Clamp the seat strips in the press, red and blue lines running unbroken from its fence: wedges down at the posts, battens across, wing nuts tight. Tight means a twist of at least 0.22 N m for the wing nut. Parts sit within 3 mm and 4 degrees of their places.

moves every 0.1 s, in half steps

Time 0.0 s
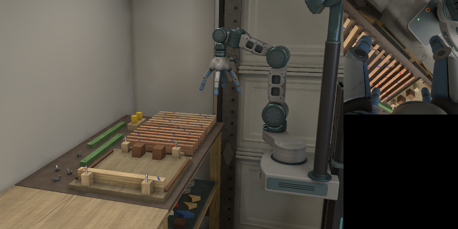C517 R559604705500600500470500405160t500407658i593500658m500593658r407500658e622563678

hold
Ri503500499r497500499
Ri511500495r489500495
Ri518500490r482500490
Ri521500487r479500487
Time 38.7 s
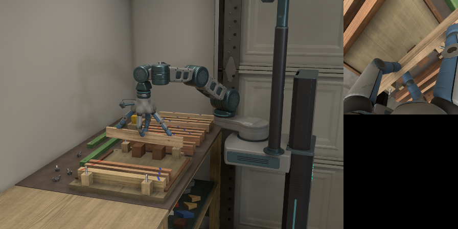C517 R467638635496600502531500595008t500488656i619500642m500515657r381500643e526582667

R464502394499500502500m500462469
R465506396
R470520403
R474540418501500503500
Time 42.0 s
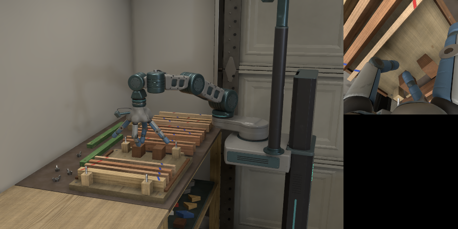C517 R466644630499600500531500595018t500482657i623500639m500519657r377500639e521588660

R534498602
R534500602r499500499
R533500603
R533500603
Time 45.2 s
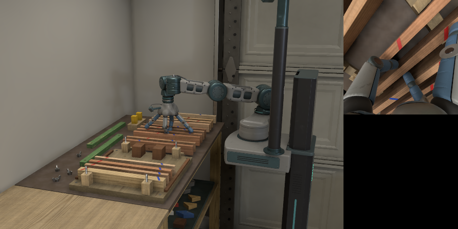C517 R494663717500600501531499595020t500481658i624500638m500520657r376500638e555607706

Rt500505500m500495500
Rt500501500m500495500
Rt500505497m500493496
Rt500516491i497500502m500478487r504500504
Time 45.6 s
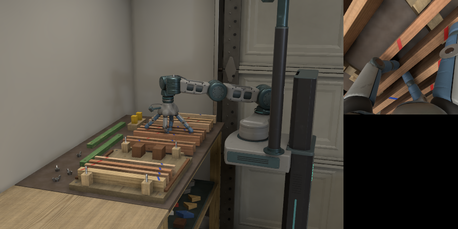C517 R494663717500600501531500595016t500482658i624500638m500517658r376500638e555607706

Rt500525484i494500505m500467476r507500506
Rt500526483i493500506m500464473
R500494500i493500505m500464473r507500505
R500478500i493500505r507500505
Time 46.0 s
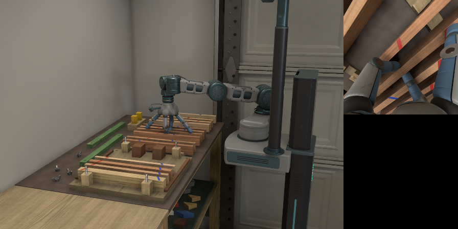C517 R494663717500600501531499595012t500485656i620500641m500516657r380500642e554607707

R500456500i493500505
R500430500i493500505r507500505
R498410499
R497398493
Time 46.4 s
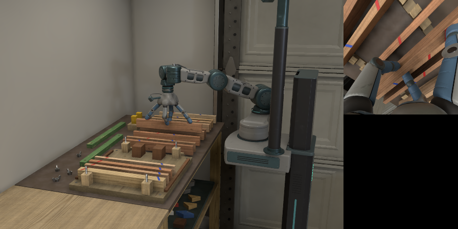C517 R494647717500600501531500595012t500485656i619500642m500516657r381500642e555594708

R494400481
R485428448
R473462416
R467488397
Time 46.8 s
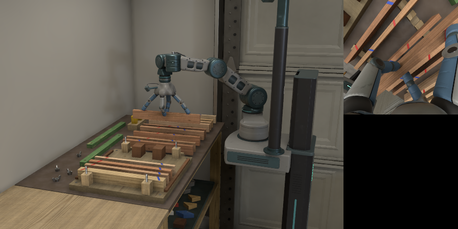C517 R491635707500600500531500595012t500485656i619500642m500516657r381500642e553579706

R465498396502500501500
R467504397501500503500
R467504397
R465504396501500503500
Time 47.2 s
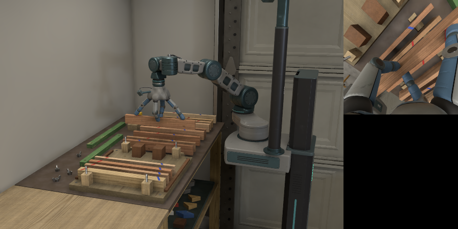C517 R483635682499600501531499595012t500485656i619500642m500516657r381500642e544579696

R465504396
R465504396501500503500
R467504397
R467504394
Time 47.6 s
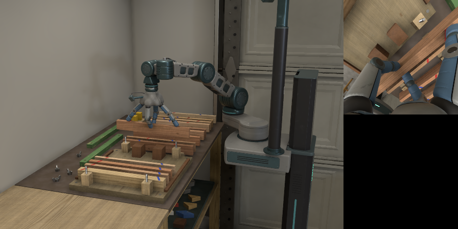C517 R475636660498600502532499595012t500485656i619500642m500516657r381500642e535580683

R467504394501500503500t500524485i493500505m500463472r507500505
R467504394
R467504394499498504500
R467504394
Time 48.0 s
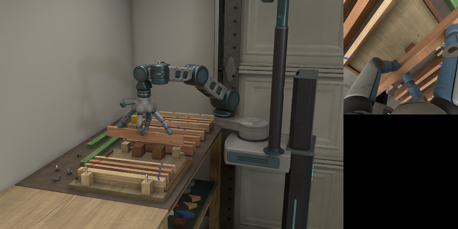C517 R469638641497600502532499595012t500485656i619500642m500516657r381500642e526581668

R468506399
R471524409e473522437
R475544424501500503500
R483560454
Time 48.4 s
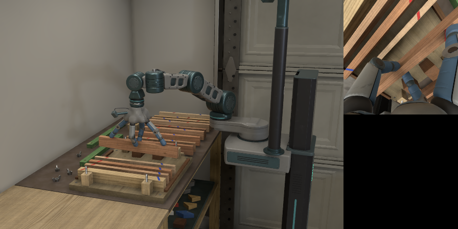C517 R462644620496600503531498595012t500485656i619500642m500516657r381500642e520585653

R492568480
R498560499
R501544503
R504526501
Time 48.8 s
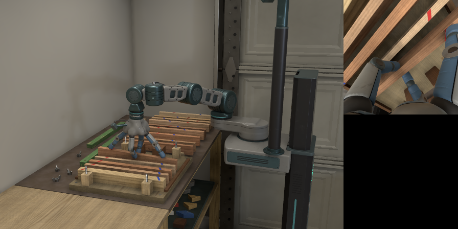C517 R462656619496600503531499595012t500485656i619500642m500516657r381500642e518598652

R508514498
R506512499496500495500
R501516498495500489500
R497514501
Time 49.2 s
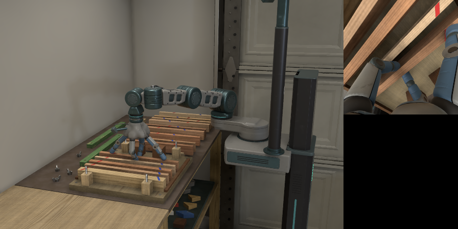C517 R462659618500600501531499595012t500485656i619500642m500516657r381500642e518602652

hold
R502500501
R499500502
hold
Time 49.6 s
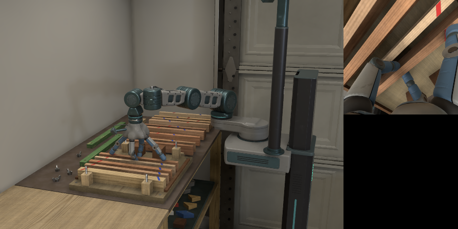C517 R462660618500600501531499595012t500485656i619500642m500516657r381500642e517603652

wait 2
Rt500518490i495500504m500470480r505500504
Rt500506497i498500501m500489494r502500501
Rt500499500i499500500m500501500r501500500
Rt500497500i499500500m500503500r501500500
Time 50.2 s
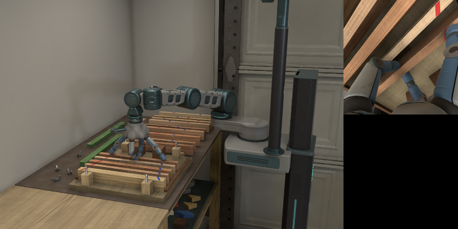C517 R462660618500600500531500595015t500484657i619500642m500517657r381500642e517603652

Ri500500501r500500501
Ri499500501r501500501
R501498503
R501480503i499500500r501500500
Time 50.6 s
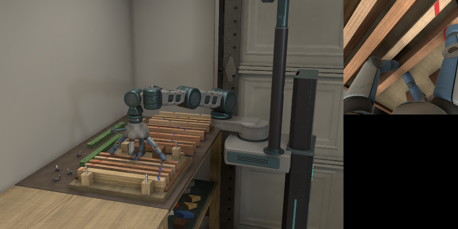C517 R462659619500600501531499595019t500481657i618500642m500519657r382500642e517603652

R501458506
R506436516i501500500
R510430534i503500499r498500499
R521448564t500499500i504500497m500501500
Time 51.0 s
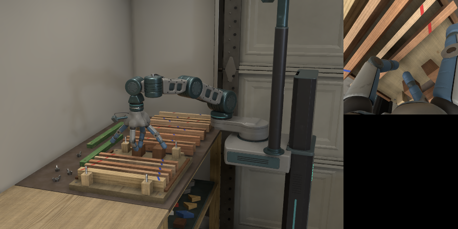C517 R463648622500600500531500595019t500481657i619500642m500519657r381500642e519591655

R529474588t500498501i504500497
R533490603m500501501r497500498
R533498603i502500498r496500497
R533500603
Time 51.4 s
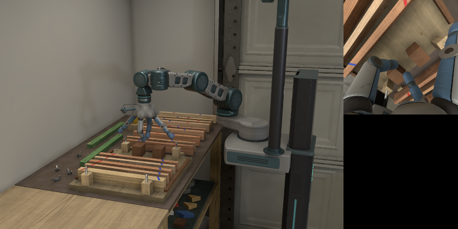C517 R471644644499600500531500595022t500479658i623500639m500520658r377500639e526588670

R533500603
R535500604500500500500
R534500602499500502500t500498500m500502500
R533502603499500502500e556508566
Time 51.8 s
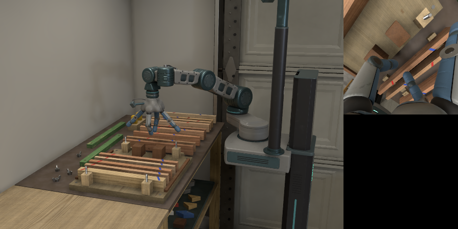C517 R478644666498600499531501595024t500479658i624500638m500521658r376500638e536589684

R533502603498500503500
R535502604497500505500
R535502604497500505500
R533504603499500504500
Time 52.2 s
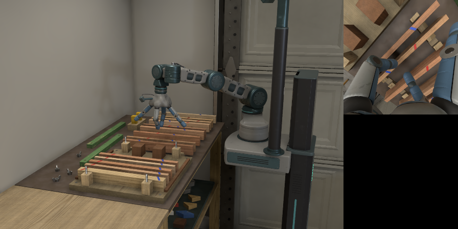C517 R485645688494600497531505595026t500477658i624500638m500522658r376500638e548592695

R532504605499500504500
R533502603497502505500
R533502606497502505500
R533502606497500505500
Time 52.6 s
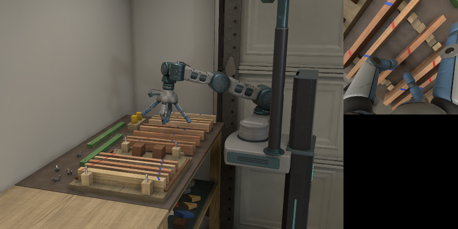C517 R492645710490599495531508595026t500477658i624500638m500522658r376500638e557596704

R533504603498500503500
R533502603499500504500
R533502603498500506500
R533502603497500505500
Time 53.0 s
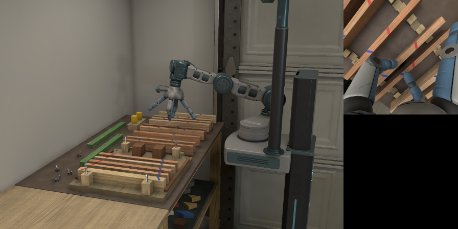C517 R499645731485599493530511595026t500477658i624500638m500522658r376500638e563599713

R533504603497502505500
R531504602497502505500
R533502603498500506500
R533502603498500506500e508510562
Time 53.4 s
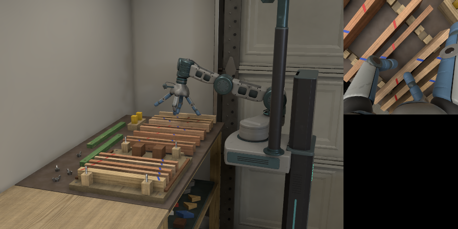C517 R505646750482598491530514594026t500477658i624500638m500522658r376500638e567603724

R531502599497500505500e507508563
R525502580497500505500e507510553
R521502561e503508541
R510500531
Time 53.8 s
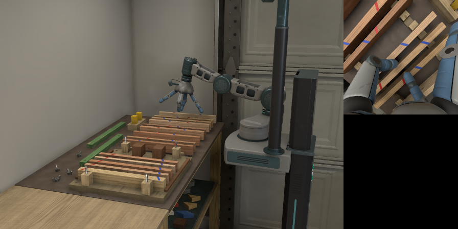C517 R511646769479597489529517594026t500477658i624500638m500522658r376500638e568605736

hold
hold
hold
R500514500505500493500
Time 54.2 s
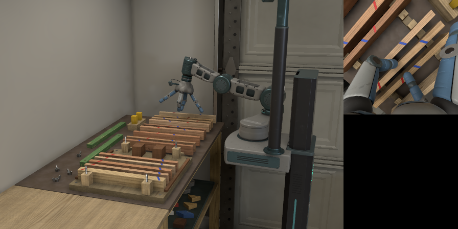C517 R511646769479597490529516594026t500477658i624500638m500522658r376500638e568604736

R500530500509500484500
R498542496513500475500
R499548497515500471500
R499548497512500479500
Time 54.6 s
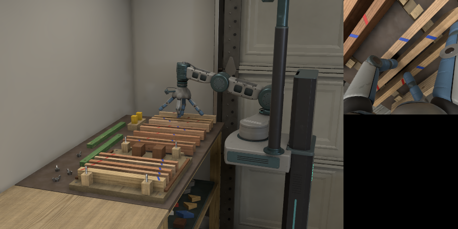C517 R511656769497600498531503595026t500477658i624500638m500522658r376500638e564602734

R500546500505500489500
R500538500
R502530501501500498500t500505500m500494500
R501516498
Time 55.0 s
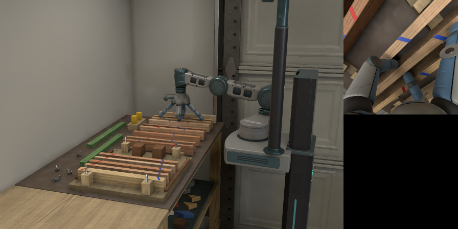C517 R512663769500600500531500595020t500480657i624500638m500519658r376500638e562606733

Rt500505500m500495500
Rt500504498m500493497
Rt500513492i497500502m500478487r503500503
Rt500522486i494500505m500465475r506500506
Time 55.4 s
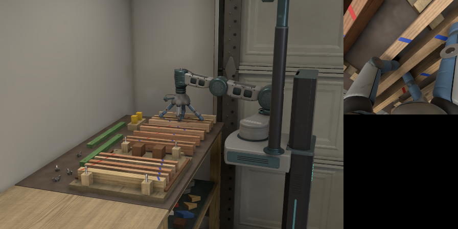C517 R512663769500600500531500595015t500483656i623500639m500517657r377500639e562607733

R500496500t500525484i493500506m500462471r507500506
R498478499t500524485i493500505r508500506
R498454499i493500505r507500506
R500426500i493500505
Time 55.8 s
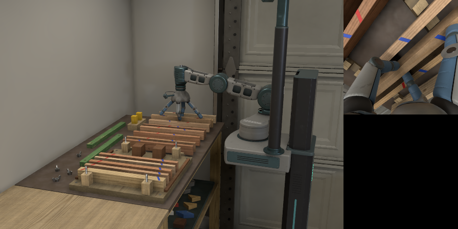C517 R511657769500600500531500595014t500484656i619500642m500517657r381500643e562603733

R500406500i493500505r507500505
R498396492
R493400478500496500500
R483426447500470500500
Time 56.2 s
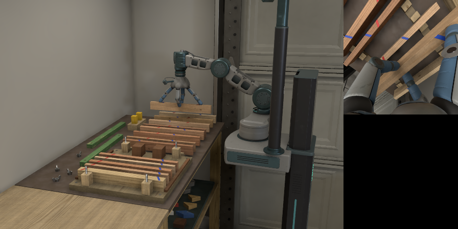C517 R511639767500600500530500595014t500484656i618500643m500517657r382500643e564583733

R474458418500442500500
R468482399500430500500
R465492396500430500500
R467496394500430500500
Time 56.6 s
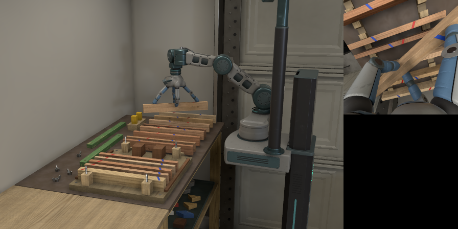C517 R504633748500600500484500599014t500484656i618500643m500517657r382500643e564577724

R465498393500432500500
R465498393500432500500
R465498393498432499500
R465496393498432499500
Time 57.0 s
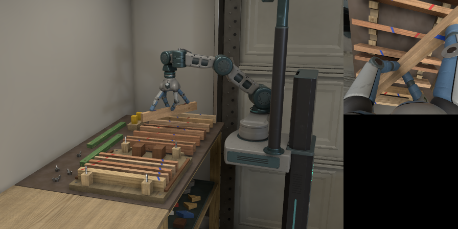C517 R497633725500600500438500578014t500484656i618500643m500517657r382500643e562576714

R465496393499432502500
R465498393499432502500
R467498394500432500500
R467498394500432500500
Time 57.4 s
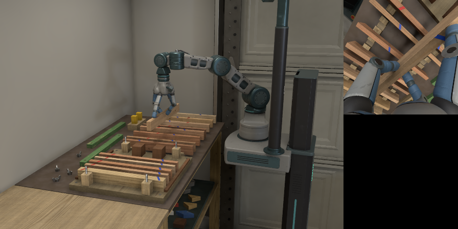C517 R489633700500600501405500532014t500484656i618500643m500517657r382500643e557576707

R465498393500432500500
R465498393501432503500
R465498393501432503500
R467500394501432503500
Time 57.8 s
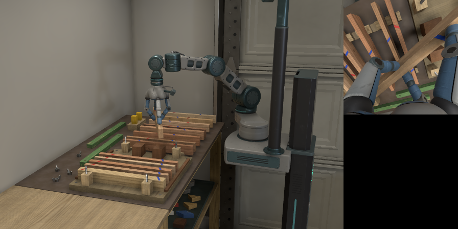C517 R481633677499600501402499482014t500484656i618500643m500517657r382500643e549575700

R465500393502432501500
R465500393502432501500
R464500390502432501500
R466500391501432503500t500523486i493500505m500462471r507500505
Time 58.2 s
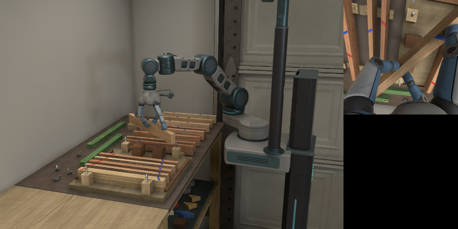C517 R474633654498600502423500436014t500484656i618500643m500517657r382500643e538572689

R466500391501432503500
R467506394501430503500
R469516401503432502500
R477542425502452501500
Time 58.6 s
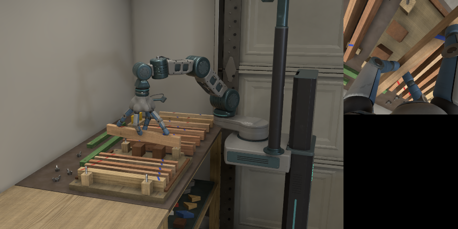C517 R467636633496600502462500407014t500484656i618500643m500517657r382500643e528572675

R485566451501474503500
R494578484e489544492
R499576497
R502562501
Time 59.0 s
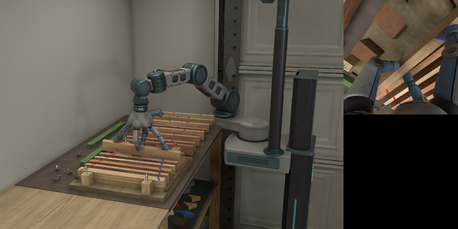C517 R465650629495600502469501405014t500484656i618500643m500517657r382500643e525580671

R502544501
R506524499
R507512497498500499500
R506512499497500493500
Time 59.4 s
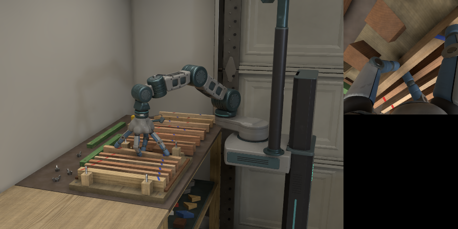C517 R466657628496600501469500405014t500484656i618500643m500517657r382500643e525582672

R502518501497500491500
R497514501497500493500
hold
hold
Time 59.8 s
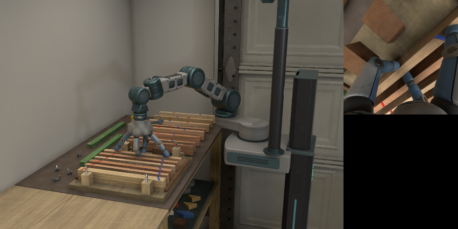C517 R466659628500600500469500405014t500484656i618500643m500517657r382500643e523584672

hold
hold
R499500502
R499500504
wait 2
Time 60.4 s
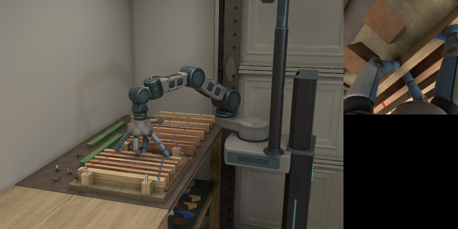C517 R466659629500600500469500405014t500483656i618500643m500517657r382500643e523584673

Rm500461470
hold
R500502500t500512494i497500503m500478487r503500503
Rt500501500i501500500m500501500r499500500
Rt500498500i499500500m500502500r501500500
Rt500498500i499500501m500502500r502500502
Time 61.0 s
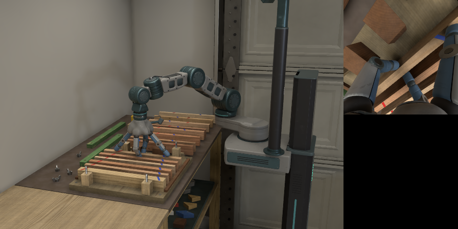C517 R466659629500600500469500405019t500481657i619500642m500519658r381500643e523584673

Ri497500502r502500501
Ri499500500r501500500
R501492498t500500499i499500500r499500499
R500474500
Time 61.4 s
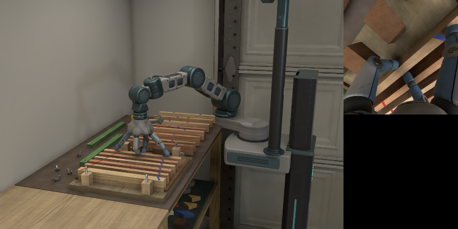C517 R466658629500600500469500405020t500480656i618500643m500520657r381500643e523584673

R502450508
R506430519m500501500r501500500
R514436544t500499501i503500498m500502500r498500498e520478534
R522460574501500498500t500498501i505500497r497500497e532474552
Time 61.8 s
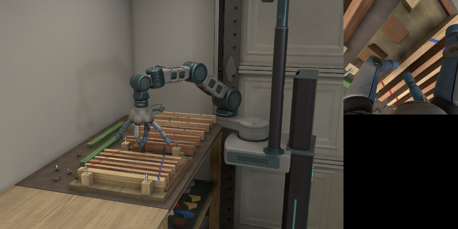C517 R468646635500600500469500405022t500480656i619500642m500521657r380500642e526579676

R530482594t500498501i505500497r496500497e542472566
R532494598t500499501r497500497
R530496597501500498500t500499501i502500499
R531504595503500492500r499500499
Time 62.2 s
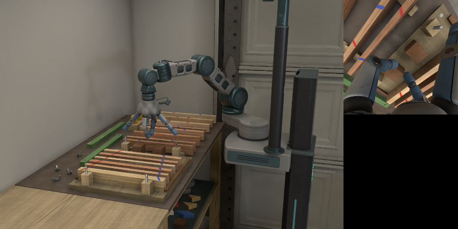C517 R475644656501600500469501405024t500478657i623500639m500521657r376500639e535573690

R526506586507500483500t500502499m500496499
R523508582513500475500t500507497i498500502m500488495r502500502
R520508570514500473500t500504499i500500499m500494498r501500500
R514508554513500478500t500499501m500502501r500500499
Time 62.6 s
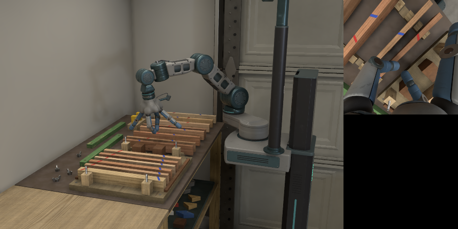C517 R480646672517598508470513405012t500483656i623500639m500514655r377500639e535572696

R510504534509500484500
R506504512506500492500
R503502502m500503501
hold
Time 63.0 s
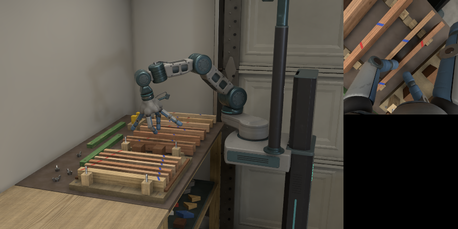C517 R481646675522597511471517406021t500480657i624500638m500520657r376500638e533572695

hold
R500514500496500509500
R500528500490500518500
R504540501487500525500
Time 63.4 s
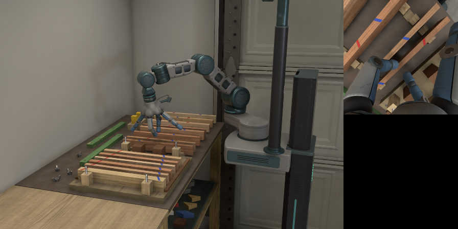C517 R481650675514599507470511405022t500480657i624500638m500520657r376500638e536573697

R504546501485500529500
R502548497487500522500
R503544499491500513500
R498540499
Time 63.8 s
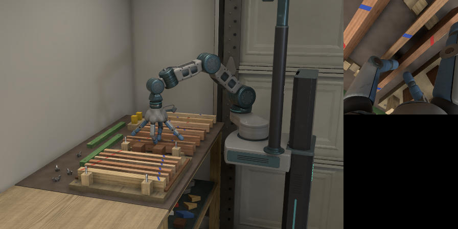C517 R481660675501600500469500405022t500480657i624500638m500520657r376500638e544572701

R498530499t500505500m500495500
R500518500
Rt500505500
Rt500505500m500495500
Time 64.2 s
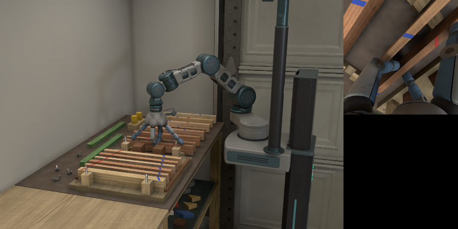C517 R481663675500600500469500405014t500484658i624500638m500517658r376500638e543573701

Rt500505497m500493496
R502500501t500514491i497500502m500478486r503500503
Rt500523484i494500505m500465474r506500505
Rt500525483i493500506m500463471r507500506
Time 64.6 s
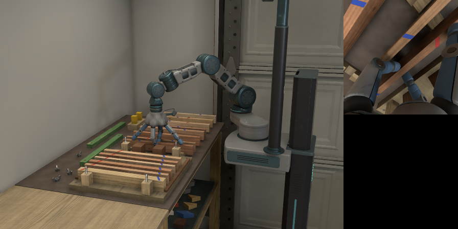C517 R481664675500600500469500405009t500486656i621500640m500515657r379500640e543573701

R500494500t500524484i493500505m500464472r507500506
R500476500i493500505r507500505
R500454500i493500505
R498428499r507500505e517484507
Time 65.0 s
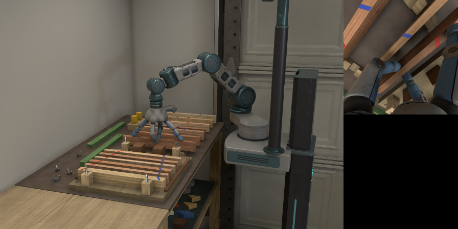C517 R481657675500600500469500405009t500486656i620500641m500515657r380500641e544572701

R498408499
R497396493
R495400487500506500500
R493430478500532500500
